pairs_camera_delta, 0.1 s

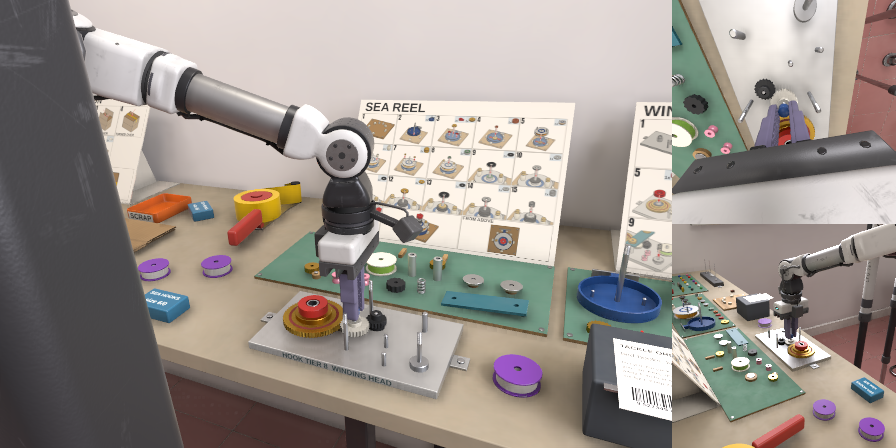R 25 114 669, 6 92 38, -35 37 -86, 15. Base. Camera 411, -5 -92 -38

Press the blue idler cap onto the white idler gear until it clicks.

position x=+0 y=+6 z=+2 grip=-15 | base forward=+0 left=+0 turn_left=+0.0
